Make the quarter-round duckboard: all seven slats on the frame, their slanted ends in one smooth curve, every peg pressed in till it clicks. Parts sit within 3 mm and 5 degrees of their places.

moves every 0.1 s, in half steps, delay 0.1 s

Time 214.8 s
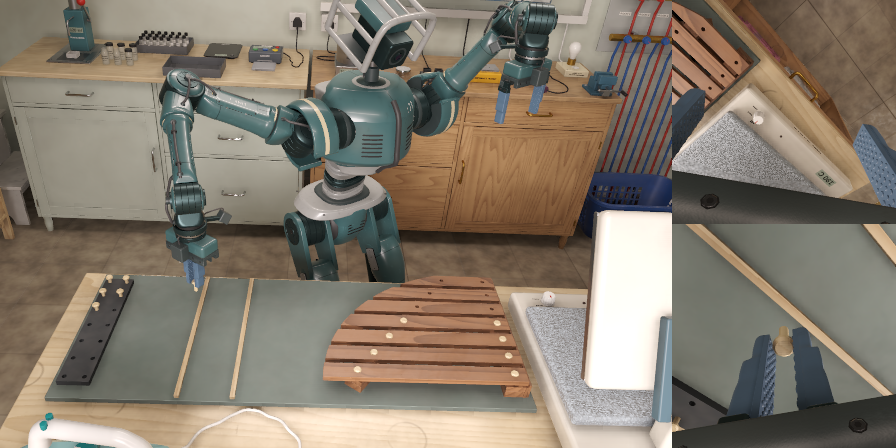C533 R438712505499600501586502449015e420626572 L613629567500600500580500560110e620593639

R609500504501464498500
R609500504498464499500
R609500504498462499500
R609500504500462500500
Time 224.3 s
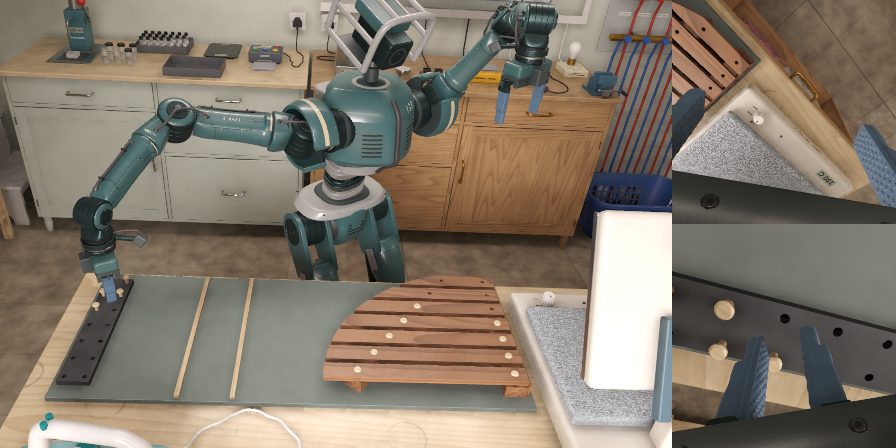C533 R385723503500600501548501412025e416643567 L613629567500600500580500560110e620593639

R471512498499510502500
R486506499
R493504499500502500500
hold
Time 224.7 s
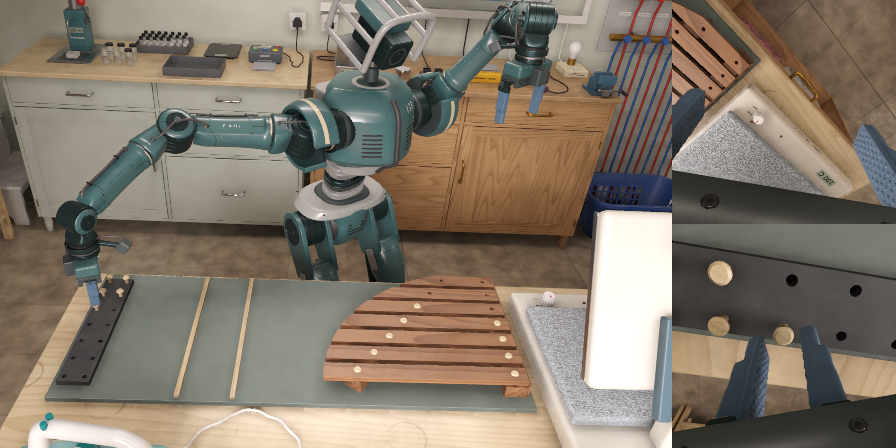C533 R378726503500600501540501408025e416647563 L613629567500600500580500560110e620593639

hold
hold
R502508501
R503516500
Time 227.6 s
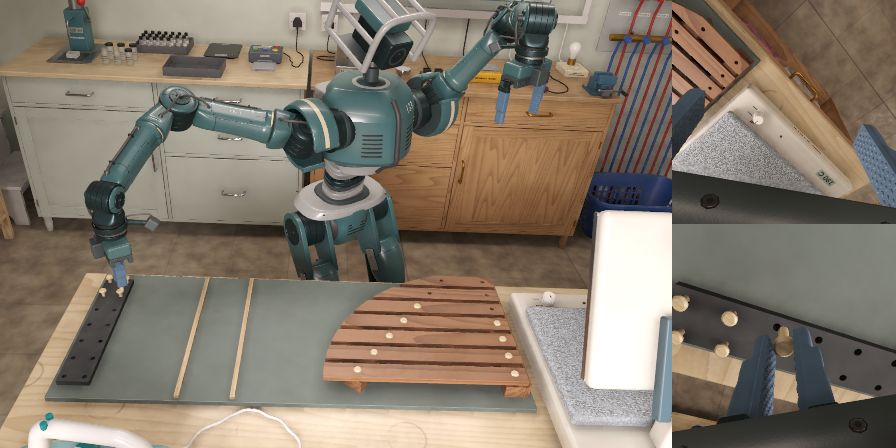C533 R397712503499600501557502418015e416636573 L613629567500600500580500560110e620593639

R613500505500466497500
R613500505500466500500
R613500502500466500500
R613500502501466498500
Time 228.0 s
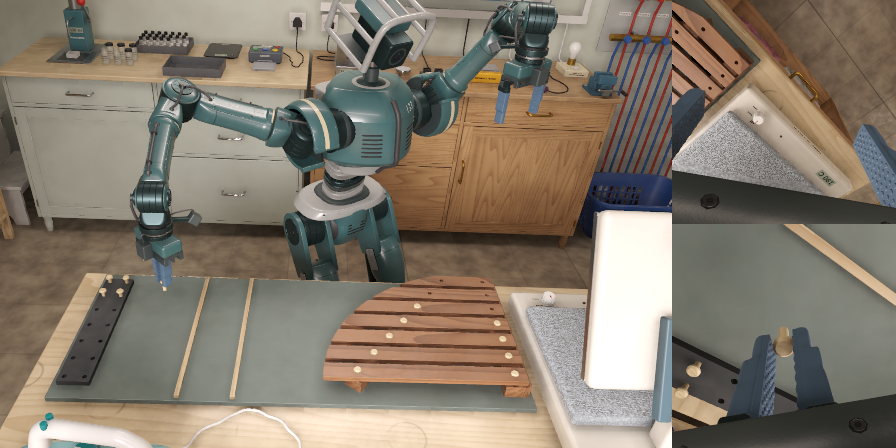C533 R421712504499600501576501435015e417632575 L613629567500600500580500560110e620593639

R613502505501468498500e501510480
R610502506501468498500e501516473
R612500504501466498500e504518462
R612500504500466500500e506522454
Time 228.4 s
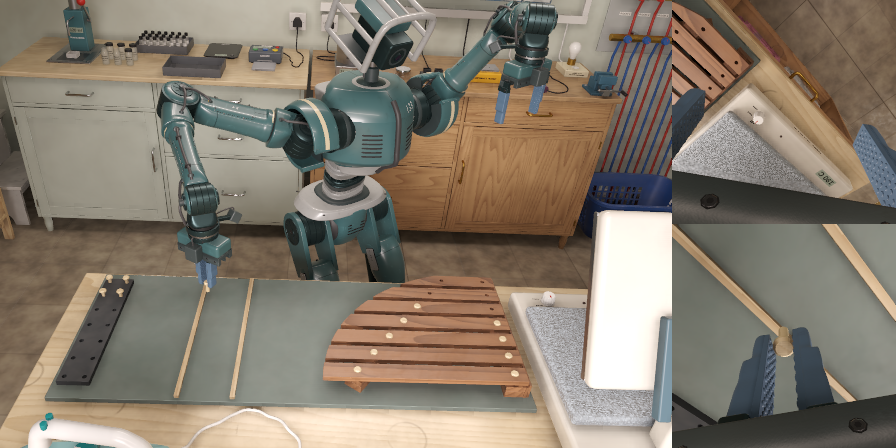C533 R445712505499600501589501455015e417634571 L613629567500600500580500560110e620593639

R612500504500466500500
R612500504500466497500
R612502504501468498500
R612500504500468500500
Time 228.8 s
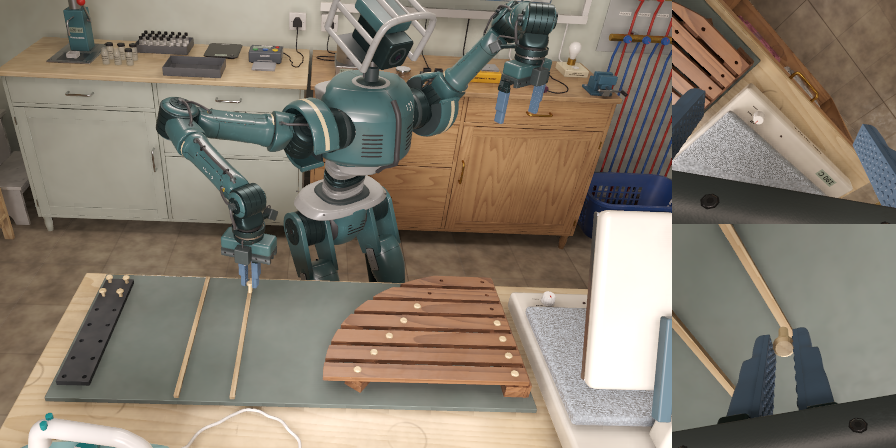C533 R468712506499600501598501479015e419640560 L613629567500600500580500560110e620593639

R612500504500466500500
R612500504500466500500
R612502504500466500500
R612500504500466500500
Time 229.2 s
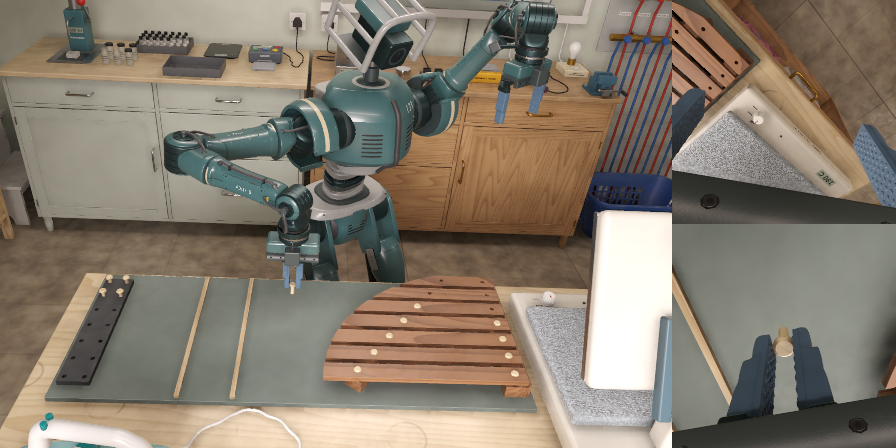C533 R492712507499600501600501503015e427654542 L613629567500600500580500560110e620593639

R613500505500466500500
R613500505500466497500e596566433
R613502505500466497500e601552443
R612500504500466500500e609540449
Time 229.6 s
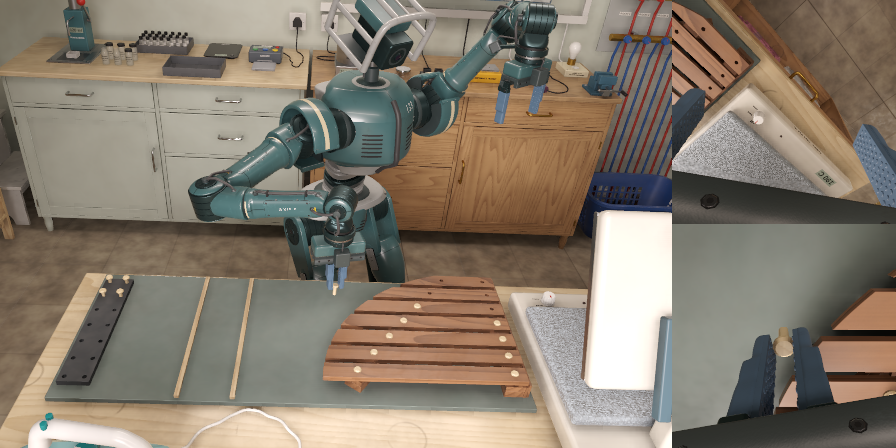C533 R516712508499600501596500528015e445671526 L613629567500600500580500560110e620593639

R613500505500468500500e607516455
R613500505498468499500e602490461
R612500504498466499500e603488469
R612500504501466498500e604488478
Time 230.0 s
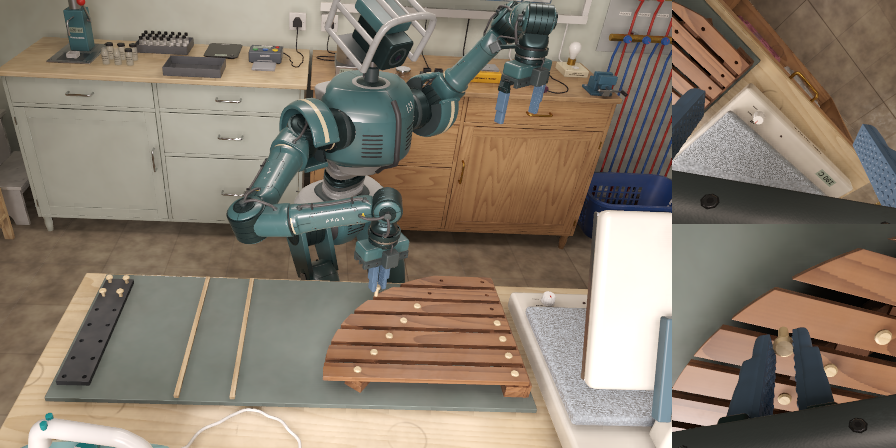C533 R540712509499600501587500550015e468675516 L613629567500600500580500560110e620593639

R610502506501466498500e604484485
R612502504498466499500e605484493
R613502505498468499500
R613506505500468497500
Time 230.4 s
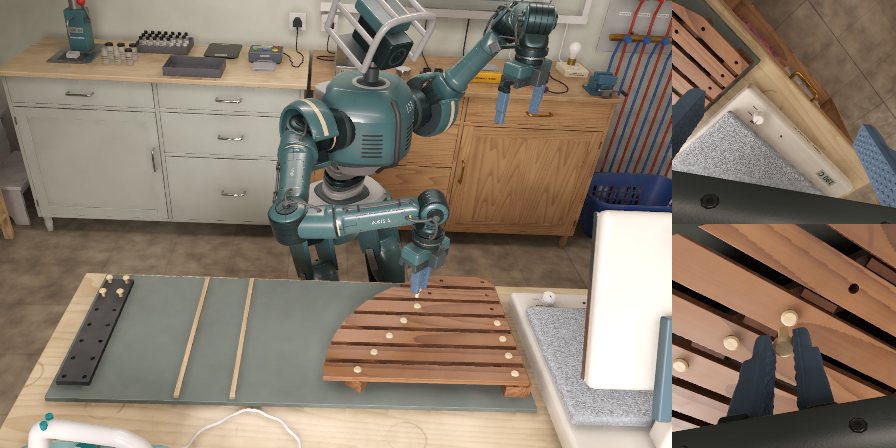C533 R564713509499600501571500570015e490672512 L613629567500600500580500560110e620593639

R612510504500466497500
R609514504498466499500
R606516505498468499500
R592516503498474499500
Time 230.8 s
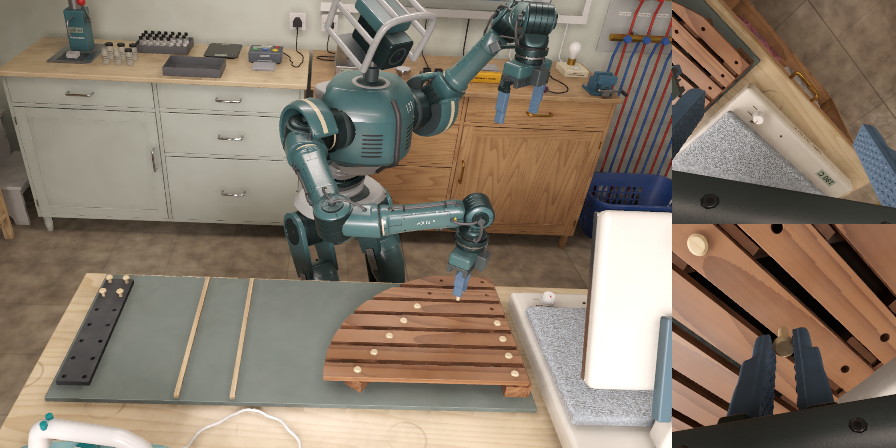C533 R587715511499600501552500585015e514670516 L613629567500600500580500560110e620593639

R573516501500480497500
R548512500501486498500
R531508499500490500500
R516504500
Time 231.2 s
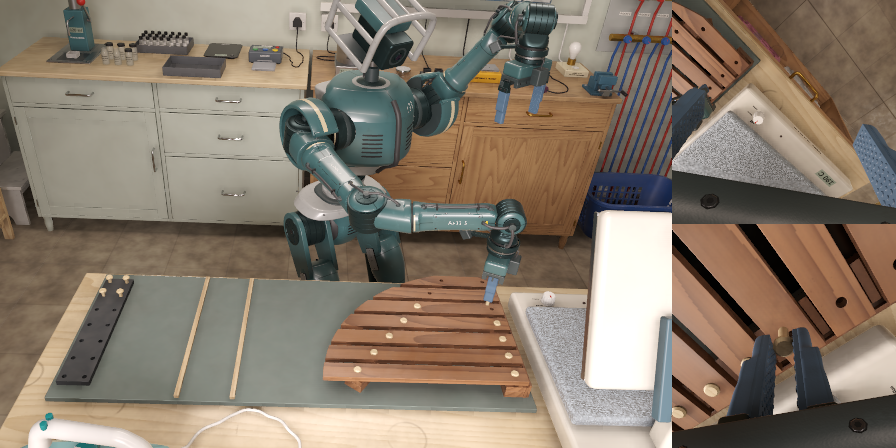C533 R603718511499600501538499593015e530669523 L613629567500600500580500560110e620593639

R507502501
R503502500501500498500
hold
hold
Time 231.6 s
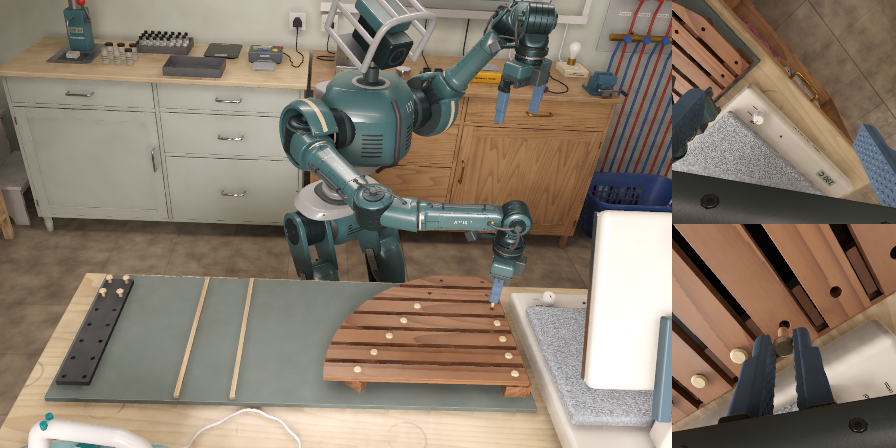C533 R606718511499600501536499593015e532669525 L613629567500600500580500560110e620593639

hold
hold
R500504500
R500510500
R500514500
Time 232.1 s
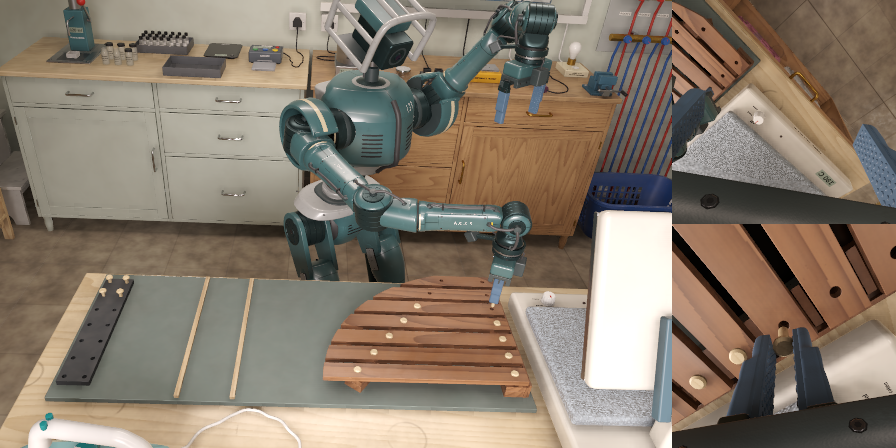C533 R606719511499600501536499593015e532669525 L613629567500600500580500560110e620593639

R500512500
R500510500
R499510502
hold
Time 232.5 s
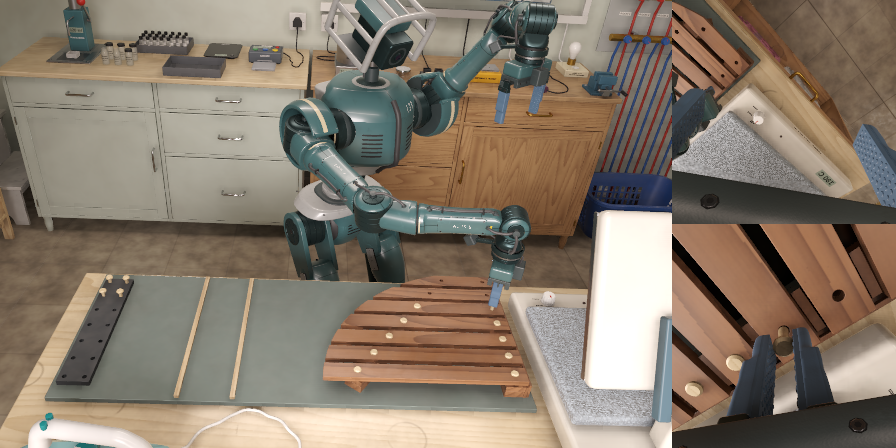C533 R606721511500600501536499593015e532670525 L613629567500600500580500560110e620593639

R500502500
hold
hold
R500506500
R500510500
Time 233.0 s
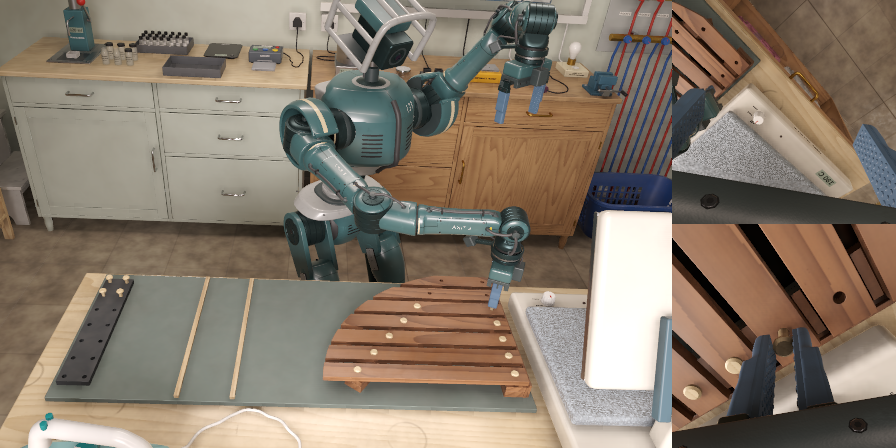C533 R606722511500600501536499593015e532671525 L613629567500600500580500560110e620593639

R500514500
R500514500500500500510
hold
R500508500
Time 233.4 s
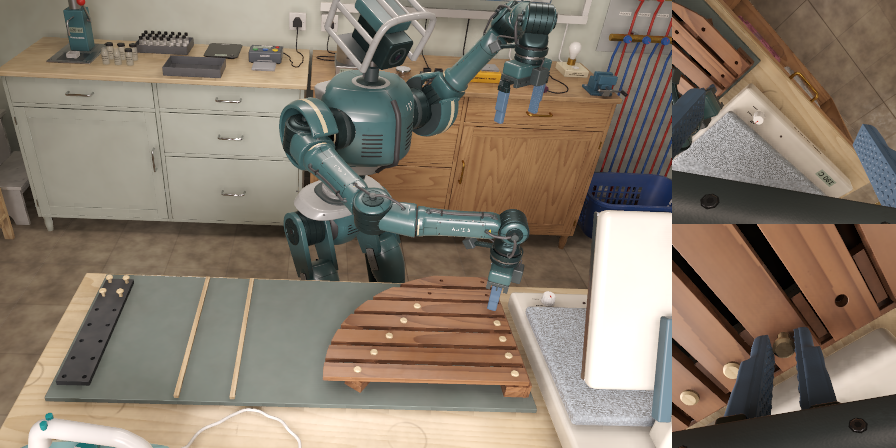C533 R605724512499600502536499593021e532671525 L613629568500600500580500560110e620593639

hold
R500496500
R500486500
R500474497
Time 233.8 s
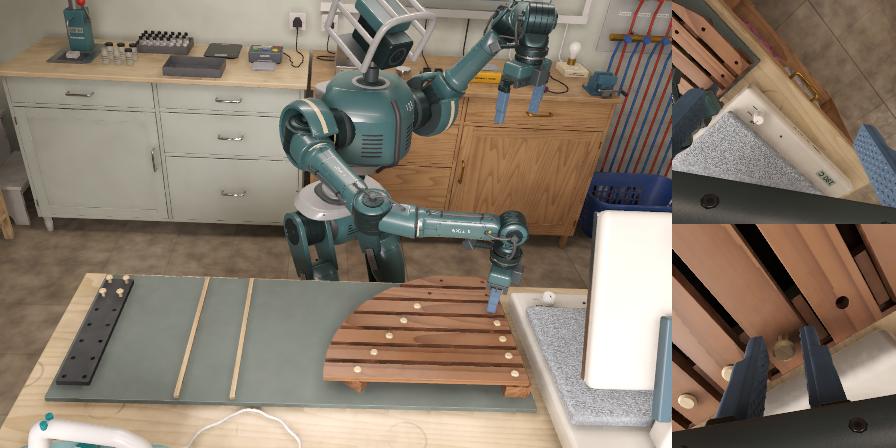C533 R606724512499600501536499593025e532672525 L613629567500600500580500560110e620593639

R495480483
R490494474
R492506478
R497510490e497496498
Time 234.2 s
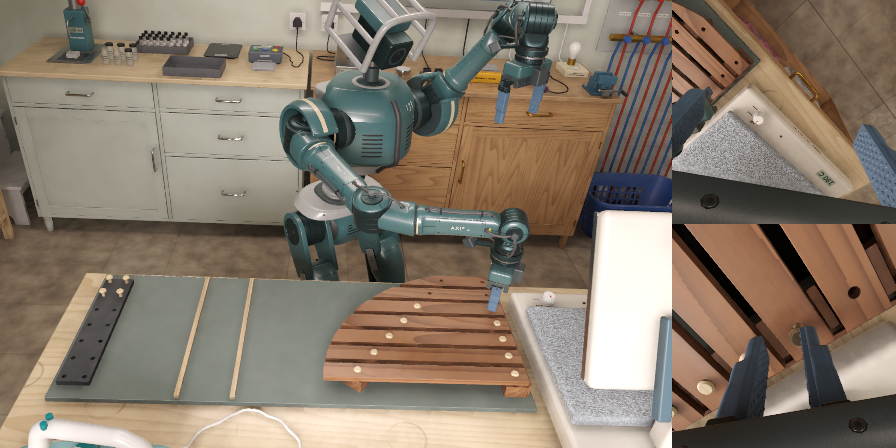C533 R604721508500600502536499593025e532670525 L613629567500600500580500560110e620593639

R500520500
R500530500
R500540500
R500544500
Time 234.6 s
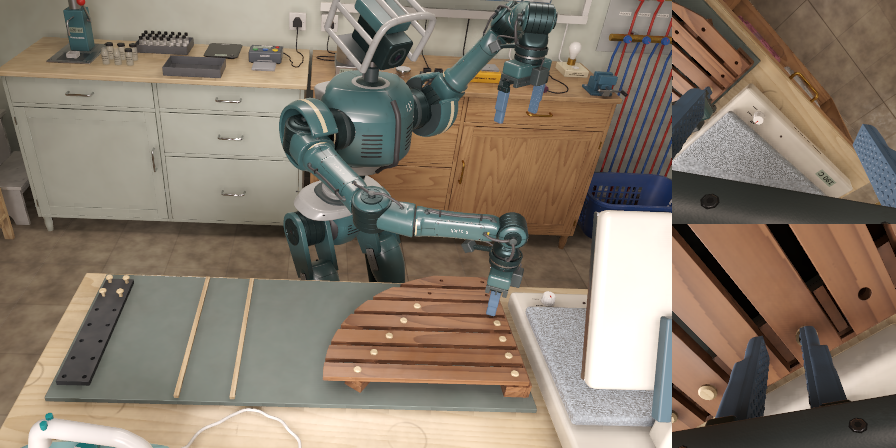C533 R604724507500600502536499593025e531670525 L613629568500600500580500560110e620593639

R500540500
hold
hold
hold
R500508500
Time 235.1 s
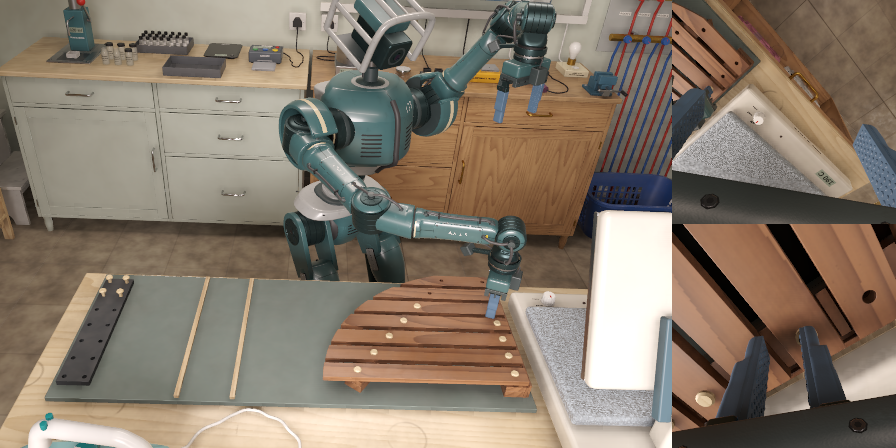C533 R604725507501600502536498593024e531671525 L613629568500600500580500560110e620593639

R494486501
R472470503499508502500
R443462504497518500500
R415472504499526502500
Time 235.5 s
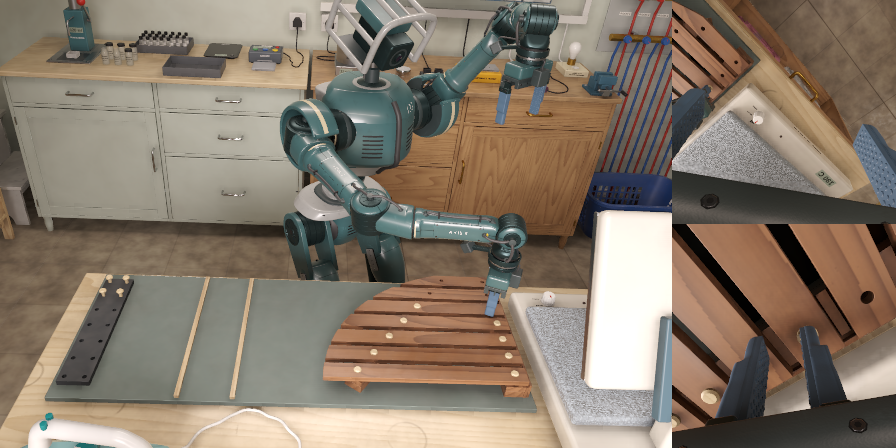C533 R602722508499600502537498593025e529671523 L614629567500600500580500560110e620594639

R398484503500532500500
R389494504502536501500e388512465
R385498506502536501500e386508474
R385500506502536501500e388508483
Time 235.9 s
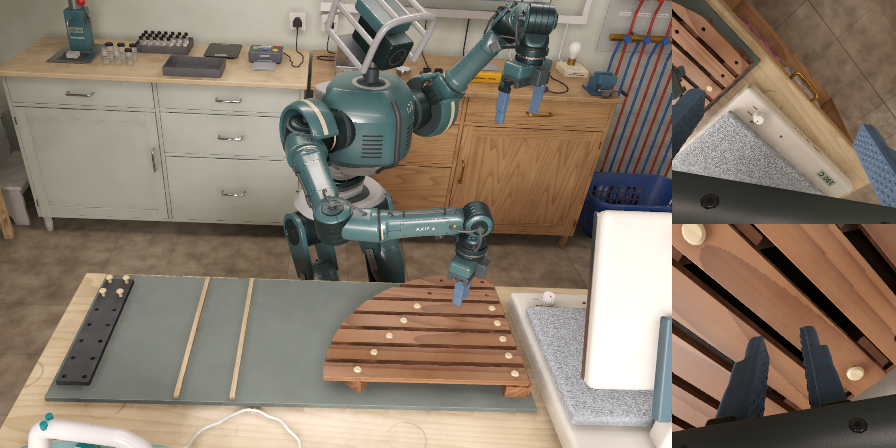C533 R582718508500600501557500582025e508673515 L613629567500600500580500560110e620593639

R387500505502536501500e389506492
R388502506502536501500
R388502506502534501500
R387502505502534501500
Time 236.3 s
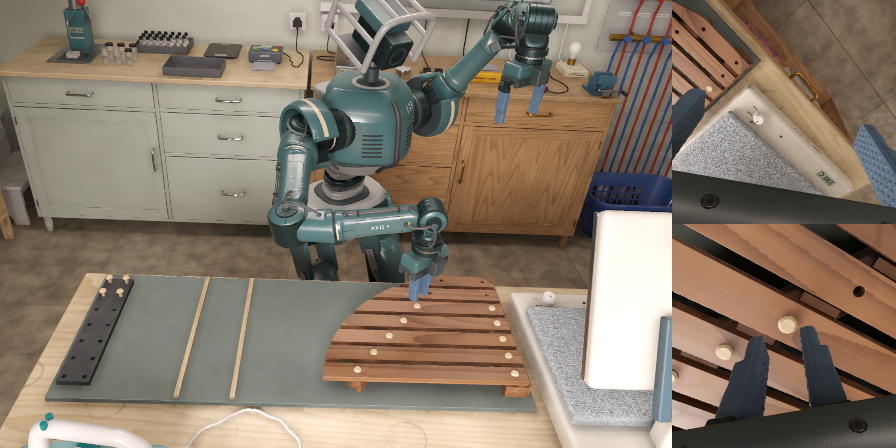C533 R558718509500600501576500565025e484674513 L613629567500600500580500560110e620593639

R387500505502536501500
R387500505502536501500
R389500504500536500500
R388500503500536500500
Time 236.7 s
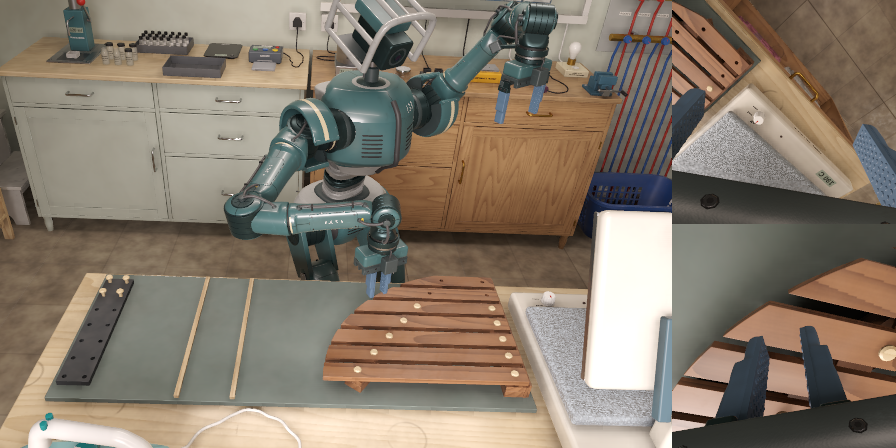C533 R534718510500600501590500543025e460672518 L613629567500600500580500560110e620593639

R388500503502534501500
R389500504502534501500
R389500504502534501500
R388500503500536500500
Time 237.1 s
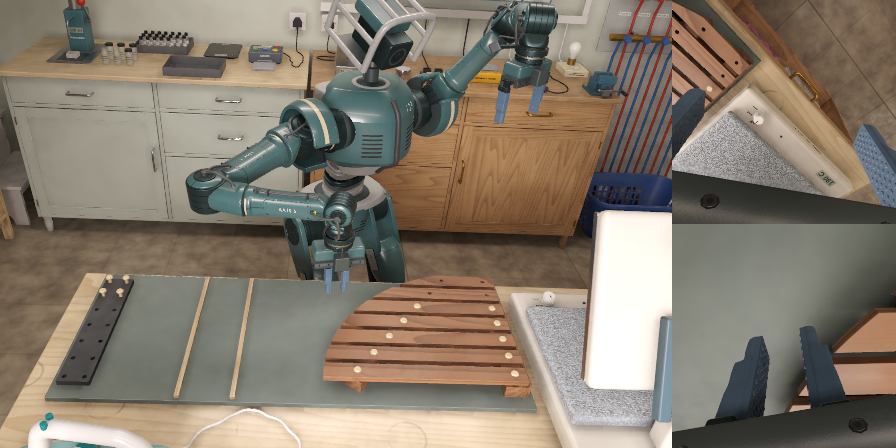C533 R511718511500600501598500519025e438664530 L613629567500600500580500560110e620593639

R388500503500536500500
R389500504502536501500
R389500504502534501500e451448591
R388500503500534500500e461454591
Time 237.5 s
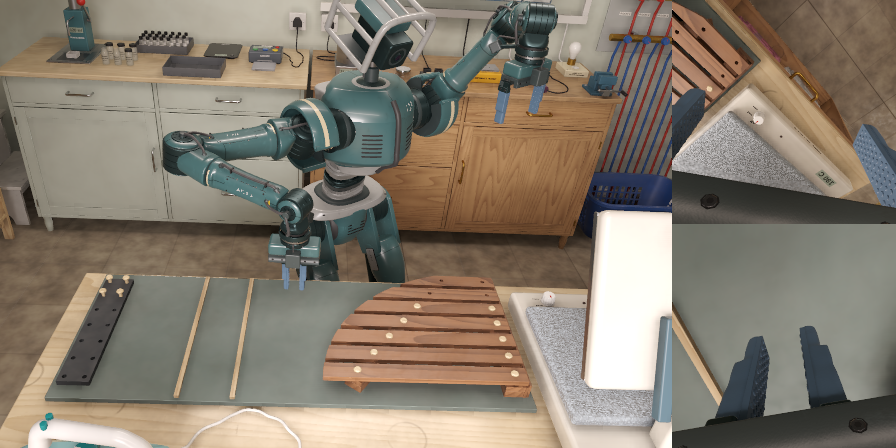C533 R487718512500600501600500493025e423651549 L613629567500600500580500560110e620593639

R389500502500534500500e469458588
R388500503499536502500e480462581
R389500504499536502500
R391498503500534500500
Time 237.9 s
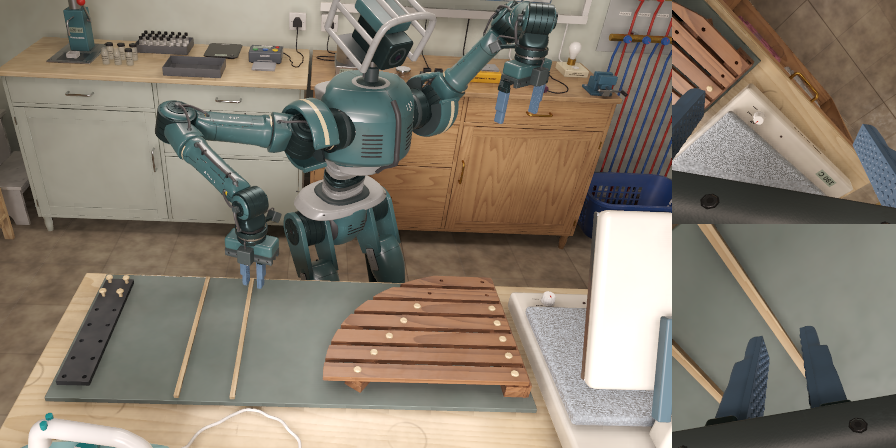C533 R463717513500600501595501468025e416642567 L613629567500600500580500560110e620593639

R389500502500534500500
R388500503502536501500
R388500503502536501500
R388502503499534502500e497500533
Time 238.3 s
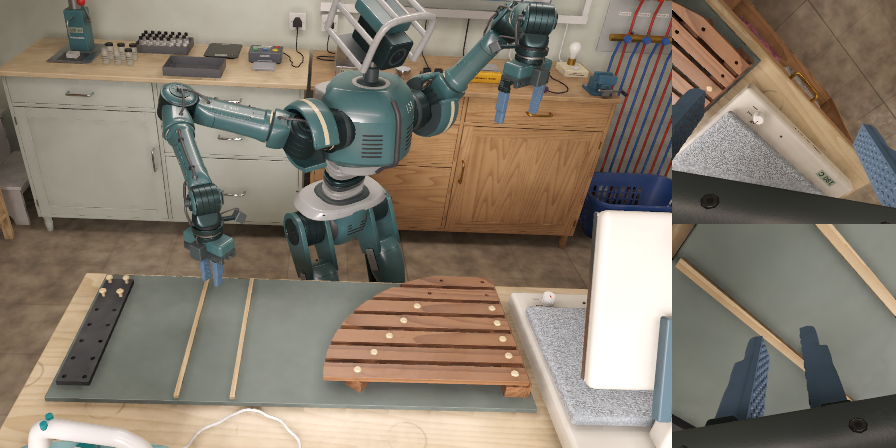C533 R440717514500600501583501444025e415637580 L613629567500600500580500560110e620593639

R389504504499534502500e496508525
R391510503500534500500
R391516503502534501500
R392522501500534503500
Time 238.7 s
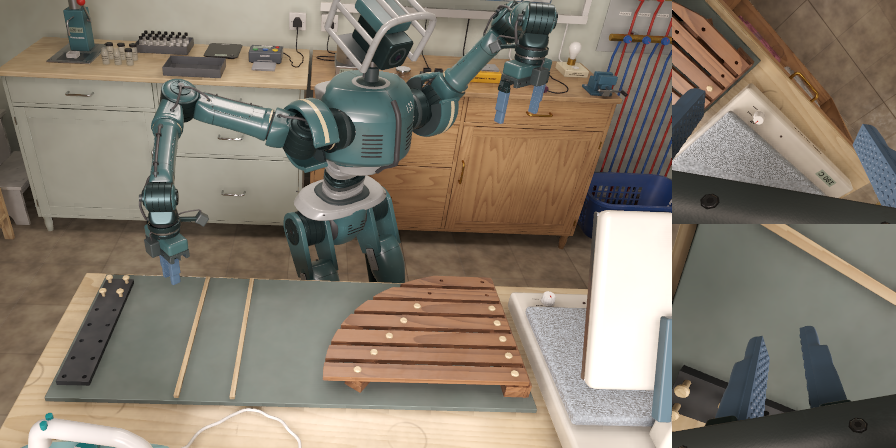C533 R416718515500600501566501425025e414637585 L613629568500600500580500560110e620593639

R396526502499532502500
R412526502499528502500
R430522501499522502500
R454516500500514500500
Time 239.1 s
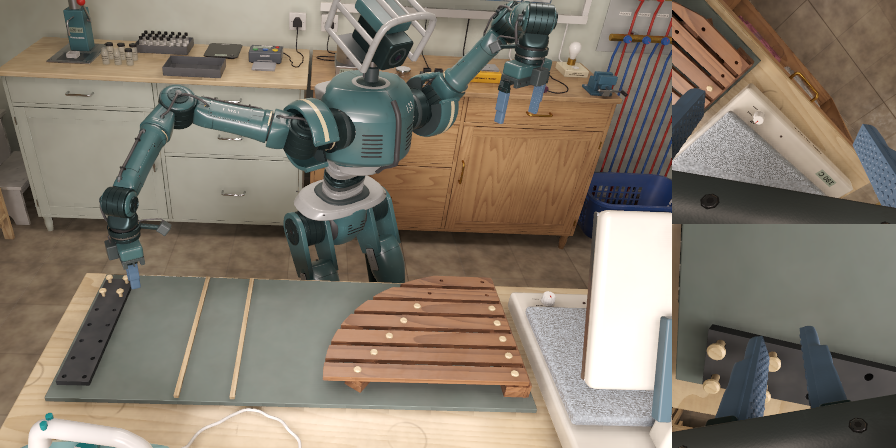C533 R394723515500600501547501412025e413641583 L613629567500600500580500560110e620593639

R472510500500508500500
R486506502
R494504501500502503500
hold
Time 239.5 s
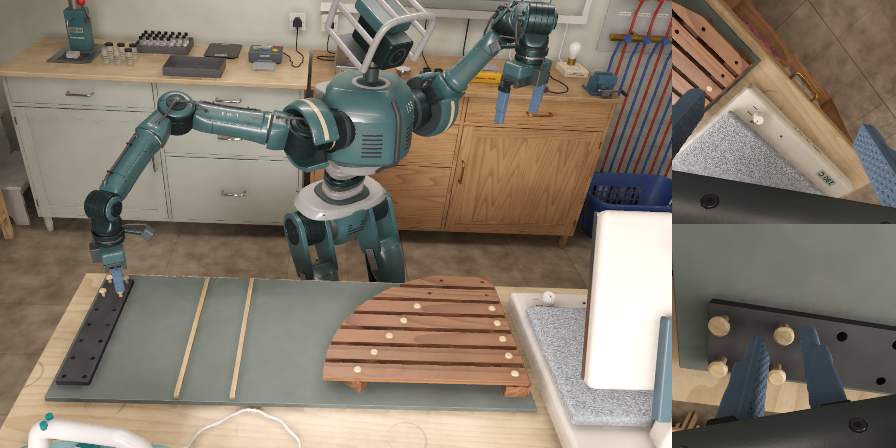C533 R387725516500600501540501409025e413643581 L613629567500600500580500560110e620593639

hold
hold
R500506500
R498514499
